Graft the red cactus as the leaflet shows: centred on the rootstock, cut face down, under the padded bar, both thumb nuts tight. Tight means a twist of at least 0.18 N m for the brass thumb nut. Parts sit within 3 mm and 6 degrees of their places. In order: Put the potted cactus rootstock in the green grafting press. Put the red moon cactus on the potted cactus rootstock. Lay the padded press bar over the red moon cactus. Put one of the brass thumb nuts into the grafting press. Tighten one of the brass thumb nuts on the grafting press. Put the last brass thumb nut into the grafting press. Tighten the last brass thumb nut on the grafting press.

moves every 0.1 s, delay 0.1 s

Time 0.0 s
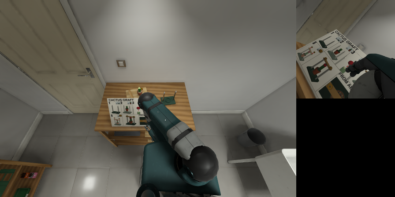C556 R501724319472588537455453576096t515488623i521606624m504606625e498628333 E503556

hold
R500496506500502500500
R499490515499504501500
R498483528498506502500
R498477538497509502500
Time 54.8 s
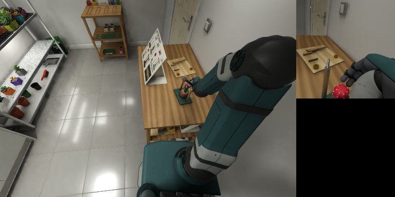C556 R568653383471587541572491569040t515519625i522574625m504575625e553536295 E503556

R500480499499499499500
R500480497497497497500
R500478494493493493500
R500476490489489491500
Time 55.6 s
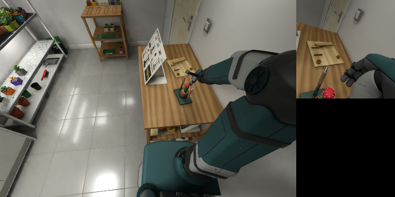C556 R568636376482597516553495585040t515519625i522574625m504575625e548530277 E503556

R500486485491486490500
R500489489494489493500
R500494494496494496500
hold
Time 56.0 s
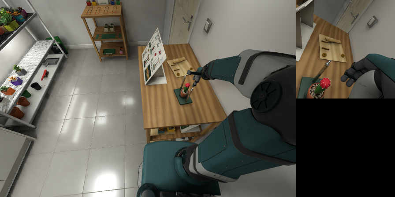C556 R569630370494600503536499593040t515519625i522574625m504575625e546529269 E503556

hold
hold
B500500501
B500500505
B499500511
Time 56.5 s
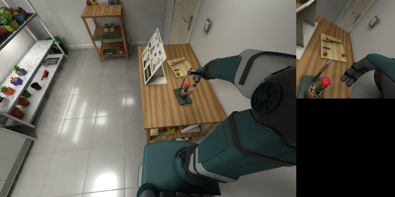C556 R569630369494600502535500594040t515519625i522574625m504575625e546529269 E503556

B498500517
B498500523
R499500500 B498500528
B497500534
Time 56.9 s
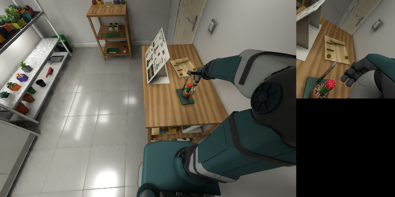C556 R569630369494600502535500594040t515519625i522574625m504575625e546529269 E503556

B496500539
B496500545
B496500549
B495500555
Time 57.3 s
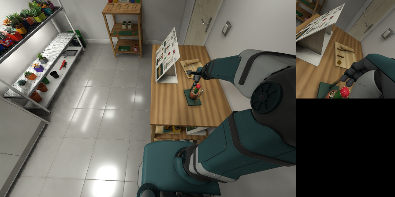C556 R569630369494600502535500594040t515519625i522574625m504575625e546529269 E503556

B495500559
R499499500 B495500564
B494500567
B493500571
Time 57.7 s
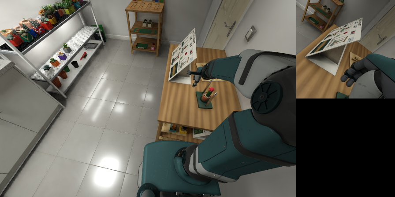C556 R569630369494600502535500594040t515519625i522574625m504575625e546529269 E503556

B493500575
B494499579
B493499581
R499500500500499500500 B493499583
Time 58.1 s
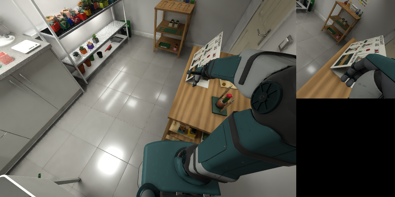C556 R569630369494600502535500594040t515519625i522574625m504575625e546529269 E503556

B492499586
B492499588
B492499589
B492499591
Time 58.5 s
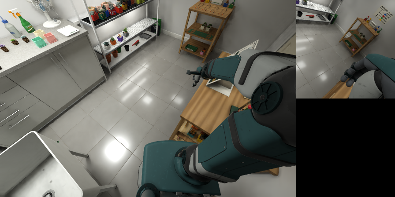C556 R568630369494600502534500594040t515519625i522574625m504575625e546529269 E503556

B492499591
B492499591
B492499591
B492499591
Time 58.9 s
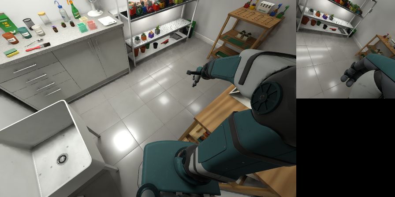C556 R568630369494600502534500594040t515519625i522574625m504575625e546529269 E503556

B492499591
B493499589
B493499587
B493499585
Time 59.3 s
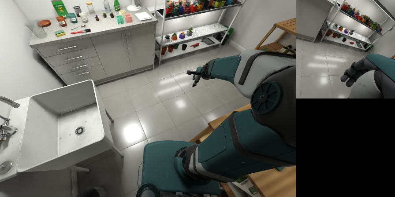C556 R568630369494600502534500594040t515519625i522574625m504575625e546529269 E503556

B493499583
B493499581
B493499577
B493499574
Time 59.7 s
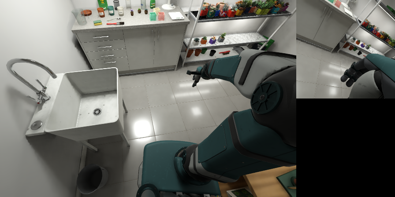C556 R568630369494600502534500594040t515519625i522574625m504575625e546529269 E503556

B494499570
R501500500 B495499567
B495499563
B495499558
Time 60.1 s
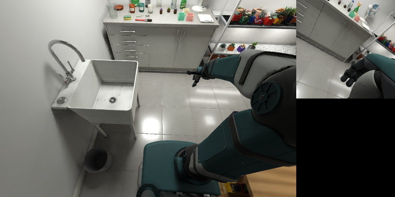C556 R568630369494600502535500594040t515519625i522574625m504575625e546529269 E503556

B495499553
B496499548
R500500500500500500500 B497499544
R500500500 B497499538
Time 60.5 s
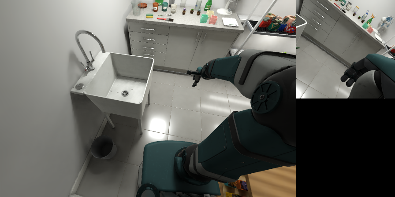C556 R569630369494600502535500594040t515519625i522574625m504575625e546529269 E503556

B497499533
B498499527
R501500500 B499499521
B499499516
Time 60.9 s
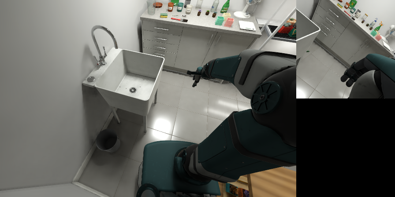C556 R569630369494600502535500594040t515519625i522574625m504575625e546529269 E503556

B499499510
hold
hold
hold
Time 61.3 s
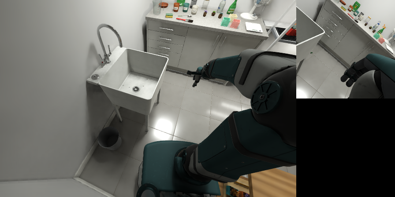C556 R569630369494600502535500594040t515519625i522574625m504575625e546529269 E503556

B501500499
B504500496
B508500492
B513500488
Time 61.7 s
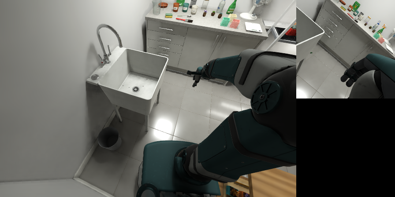C556 R569630369494600502535500594040t515519625i522574625m504575625e546529269 E503556

B518500485
B522500481
B527500477
R501500500 B531499472
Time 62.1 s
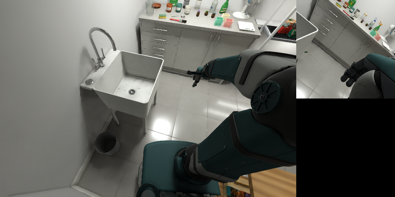C556 R569630369494600502535500594040t515519625i522574625m504575625e546529269 E503556

B536499467
B539499464
B544499460
B547499454
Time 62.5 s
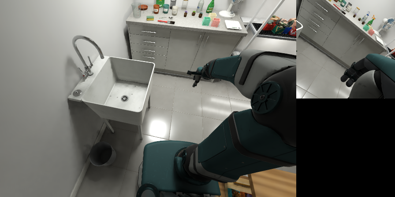C556 R569630369494600502535500594040t515519625i522574625m504575625e546529271 E503556

B551498450
B554498445
B558497442
B561497439
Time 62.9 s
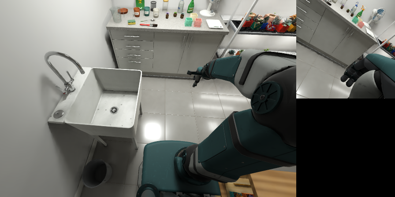C556 R569630369494600502535500594040t515519625i522574625m504575625e546529269 E503556

R502500500 B564497436
B566496433
R501500500 B569496429
B571495428
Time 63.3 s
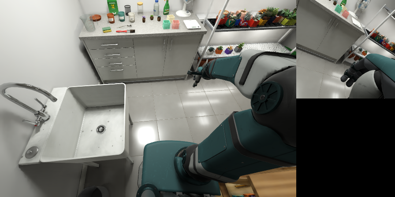C556 R569630369494600502535500594040t515519625i522574625m504575625e546529269 E503556

B573495427
B575495424
B576494424
B577494421
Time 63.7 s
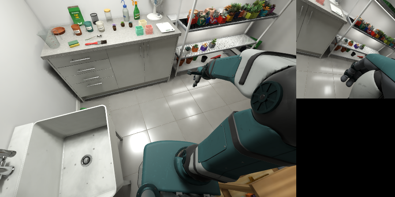C556 R569630369494600502535500594040t515519625i522574625m504575625e547529273 E503556

B578494422
B579494423
B579494421
B580494420
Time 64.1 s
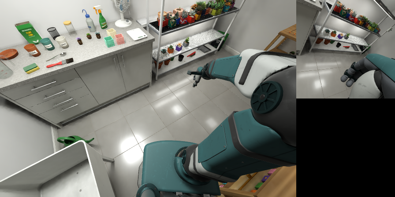C556 R569630369494600502535500594040t515519625i522574625m504575625e546529269 E503556

B580494420
B579494421
B578494422
B577494424
